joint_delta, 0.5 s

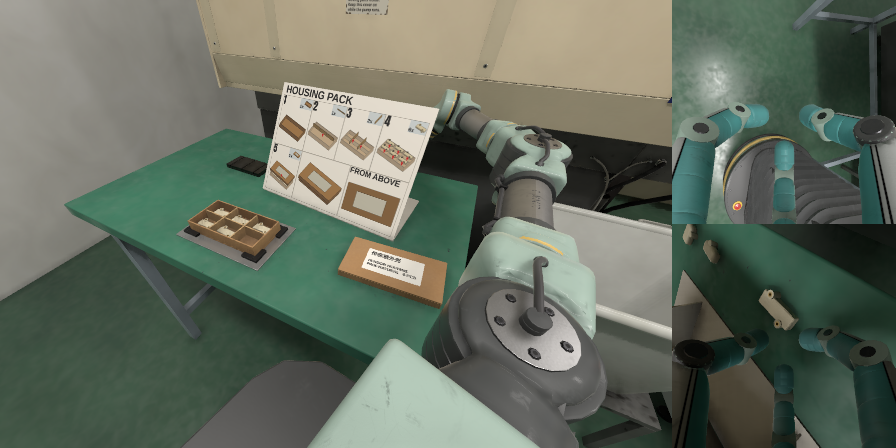R joints 93 85 -90 51 -82 78 -75, 465 -721 49, 62 16 -77, -75 -16 -64, 30, tips 0 -23 146, 20 11 147, -20 12 147. L joints 91 81 -81 133 -118 79 -14, 431 310 70, 47 -27 -84, 58 -63 52, 31, tips 0 23 146, 20 -12 147, -20 -12 146. Torso joints 247. Base. Head -48 41. Camera 81 -64 441, 50 -56 -66, -74 -67 0

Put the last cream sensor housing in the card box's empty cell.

R477475500482533444524499t500500500i500500500m500500500 L500500500501500500500499t500500500i500500500m501501500 B500500500 E500500
